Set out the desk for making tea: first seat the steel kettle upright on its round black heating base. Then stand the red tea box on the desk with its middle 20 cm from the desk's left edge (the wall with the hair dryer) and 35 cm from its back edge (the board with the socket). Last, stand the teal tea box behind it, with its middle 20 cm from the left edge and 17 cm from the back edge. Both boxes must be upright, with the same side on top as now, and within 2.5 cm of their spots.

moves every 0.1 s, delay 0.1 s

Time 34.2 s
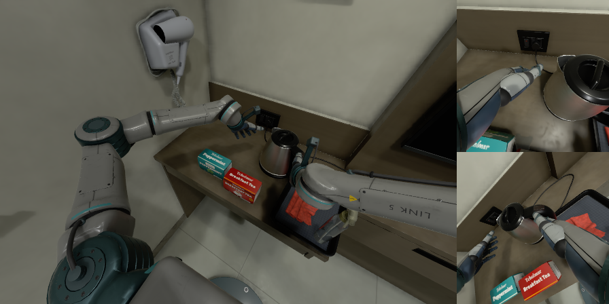C548 R539612337437544564575556535026t556604574i527640593m504650597r482641593l461620581e601538241 L526628375540586469493469405032t568412587i532370603m506361608r479369603l454389590e428571325

R501497499505482495500 L489503497509508515500
R501498499505483494500 L487504496510508515500
R499499499504483494500 L483503495510509514500
R498499499504482494500 L479502492509511513500
R495505497506485492500 L477502490509511513500
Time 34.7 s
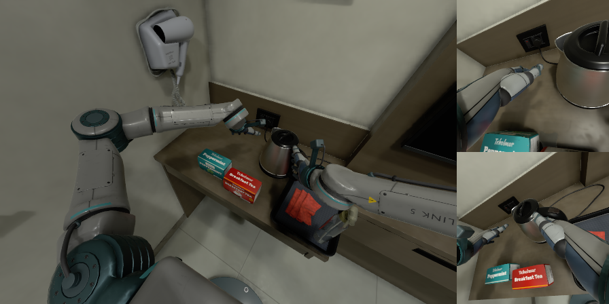C548 R538611336423547544563545563026t556604574i527640593m504650597r482641593l461620581e602537237 L517630373511598482483484403032t568412587i532370603m506361608r479369603l454389590e426567324

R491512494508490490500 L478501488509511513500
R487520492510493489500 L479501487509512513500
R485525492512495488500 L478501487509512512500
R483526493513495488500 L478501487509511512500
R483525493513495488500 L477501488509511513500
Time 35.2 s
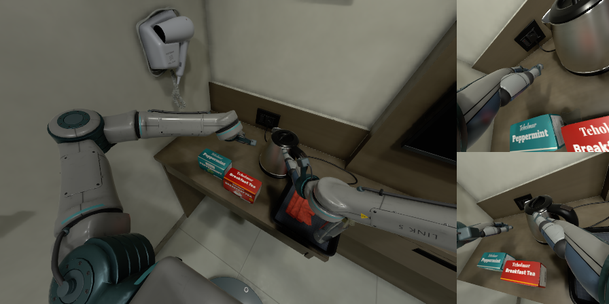C548 R532621332426555540557520580026t556604574i527640593m504650597r482641593l461620581e608551242 L504631367486599500465495407032t568412587i532370603m506361608r479369603l454389590e418566319

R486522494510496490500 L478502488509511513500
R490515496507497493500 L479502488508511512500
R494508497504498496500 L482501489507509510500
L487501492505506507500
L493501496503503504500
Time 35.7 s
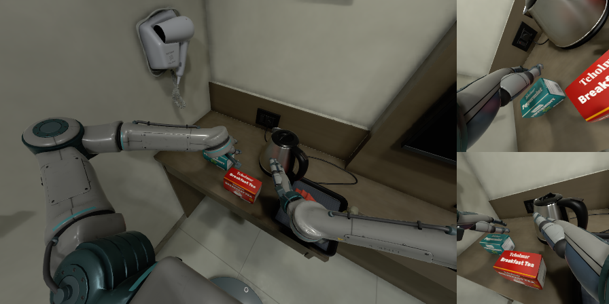C548 R527629330432559543554500584026t556604574i527640593m504650597r482641593l461620581e608558248 L493631362468593520448500415032t568412587i532370603m506361608r479369603l454389590e411567313

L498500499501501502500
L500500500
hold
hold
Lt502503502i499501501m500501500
